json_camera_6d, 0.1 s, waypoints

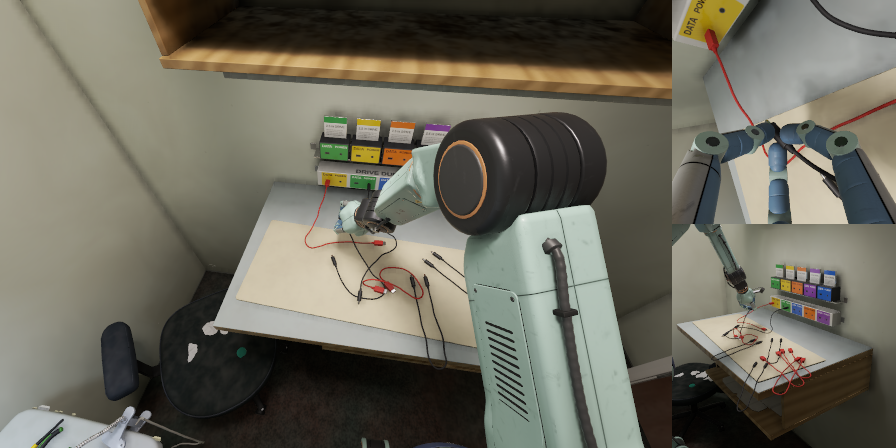R 23 -6 834, -32 8 95, 25 97 0, 10, tips 0 -19 146, 10 -1 143, -10 -1 143. Base. Head 8 50. Camera 1555, 0 -64 -77
{"arm": {"position": [0.023, -0.006, 0.834], "rotation": [0.917, -0.232, 0.325, 0.245, 0.969, 0.001], "gripper": 0.010, "thumb": [0.000, -0.019, 0.146], "index": [0.010, -0.001, 0.143], "middle": [-0.010, -0.001, 0.143]}, "base": [0.000, 0.000, 0.000], "head": [0.141, 0.871]}

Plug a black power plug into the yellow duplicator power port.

{"arm": {"position": [0.014, -0.035, 0.857], "rotation": [0.970, -0.146, 0.194, 0.157, 0.986, -0.046], "gripper": 0.011, "thumb": [0.000, -0.020, 0.147], "index": [-0.009, -0.003, 0.132], "middle": [0.010, -0.003, 0.131]}, "base": [0.000, 0.000, 0.000], "head": [0.135, 0.875]}
